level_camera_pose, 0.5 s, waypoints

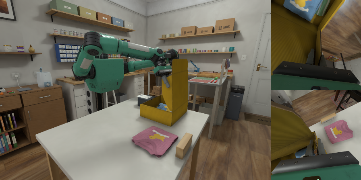R 197 156 722, 32 82 -47, -83 0 -56, 14. L 353 161 917, 47 87 -17, 34 0 94, 13. Base. Camera 401, 0 25 97, 100 0 0
R549539430532582453417500444014 L588540479547587483534500594013 B500500500

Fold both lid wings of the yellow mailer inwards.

R551539432521582447407499462013 L588540477549587494514500599012
